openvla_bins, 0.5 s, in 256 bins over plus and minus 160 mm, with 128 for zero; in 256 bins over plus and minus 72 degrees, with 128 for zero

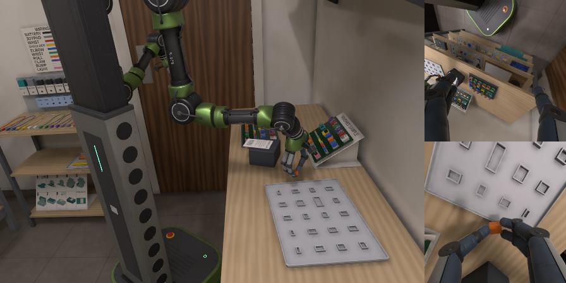R 302 105 1101, 6 91 41, -84 27 -47, 15, tips 0 -16 144, 12 16 146, -12 16 146. L -179 -312 1596, 45 89 9, -2 -9 100, 126, tips 0 75 145, 12 -74 147, -12 -74 147. Base. Camera 679, -10 -89 -44

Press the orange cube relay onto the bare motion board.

133 100 172 117 50 88 1 128 128 128 128 128 128 128 128 128 128 128 128 128 128 128 255 128 128 128 128 128 128 128 128 128 128 128 128
